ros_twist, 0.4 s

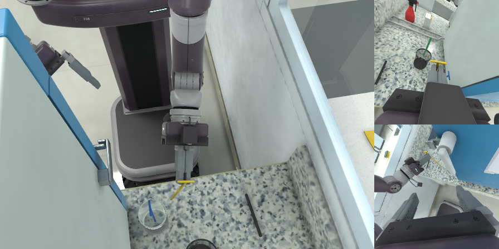R 361 -129 342, 40 55 -73, 49 -80 -33, 94. L 525 64 221, 88 -20 -43, -9 -96 26, 5. Camera 761 32 964, -44 8 -89, 17 98 0

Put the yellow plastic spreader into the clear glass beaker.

right_twist: {linear: {x: 0.001, y: 0.000, z: 0.000}, angular: {x: 0.00, y: 0.00, z: 0.00}}
right_gripper: {position: 0.094}
left_twist: {linear: {x: -0.027, y: -0.076, z: 0.034}, angular: {x: 0.31, y: -0.25, z: -0.57}}
left_gripper: {position: 0.000}
